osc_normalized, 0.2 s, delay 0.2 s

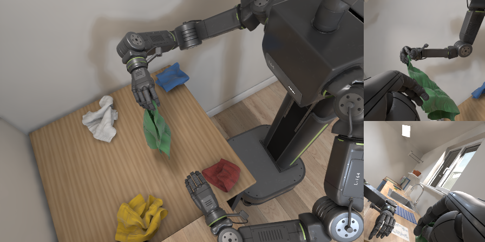R 533 -60 1177, -5 63 -78, 16 77 61, 0, tips 9 47 99, 18 39 103, 2 50 106, -11 41 102, -23 43 92. L 496 158 1002, 3 -77 -64, -10 64 -77, 40, tips 12 -13 105, 17 -66 106, 3 -66 105, -11 -66 102, -23 -68 92. Base. Camera 567 368 1802, -11 -48 -87, -92 38 -9

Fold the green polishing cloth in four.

[0.000, 0.000, 0.000, 0.000, 0.000, 0.000, 1.00, 0.000, 0.000, 0.000, 0.000, 0.000, 0.000, 0.000, 0.000, 0.000, 0.000, 0.000, 0.000, 0.000, 0.000, 0.000, 0.000, 0.000, 0.000, 0.000, 0.000, 0.000, 0.01, 0.000, 0.000, 0.000, 0.000, 0.000, 0.000, 0.000, 0.000, 0.000, 0.000, 0.000, 0.000, 0.000, 0.000, 0.000, 0.000, 0.000, 0.000]
